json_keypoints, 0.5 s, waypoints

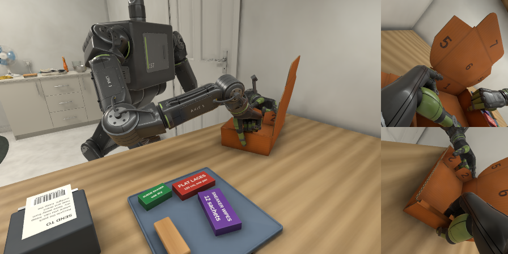R 492 -86 37, 17 -2 -99, 18 98 1, 3, tips 14 31 125, 17 52 123, 7 45 57, -10 43 56, -22 42 51. L 513 126 84, -8 -99 -11, -100 9 -1, 70, tips 15 13 123, 15 -101 125, 7 -43 74, -10 -40 66, -22 -39 60. Base. Camera 610 -737 349, -42 83 -38, 90 44 -3
{"right": {"points": [471.6, -83.9, 155.3, 489.8, -97.6, 36.9, 493.8, -75.1, 37.1], "thumb": [13.9, 30.6, 124.9], "index": [17.0, 52.3, 122.7], "middle": [6.8, 44.7, 57.3], "ring": [-9.7, 43.3, 56.0], "little": [-22.2, 41.7, 50.6]}, "left": {"points": [523.1, 244.6, 97.4, 468.4, 129.5, 83.4, 557.8, 121.9, 84.7], "thumb": [15.2, 12.5, 122.9], "index": [15.0, -101.5, 125.0], "middle": [6.7, -43.0, 74.3], "ring": [-10.1, -40.3, 66.0], "little": [-21.6, -39.2, 59.7]}, "base": [0.0, 0.0, 0.000]}

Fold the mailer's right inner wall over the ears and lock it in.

{"right": {"points": [473.9, -84.6, 153.5, 492.3, -96.9, 35.2, 495.9, -77.2, 35.3], "thumb": [15.9, 42.9, 121.8], "index": [17.0, 52.5, 122.7], "middle": [6.9, 45.1, 62.8], "ring": [-9.8, 42.7, 56.8], "little": [-22.0, 41.7, 50.5]}, "left": {"points": [524.9, 244.0, 95.9, 470.5, 129.0, 82.1, 559.4, 121.4, 83.2], "thumb": [14.4, 12.0, 123.0], "index": [15.0, -105.7, 123.2], "middle": [6.3, -43.8, 74.4], "little": [-21.1, -38.8, 59.0]}, "base": [0.0, 0.1, 0.000]}
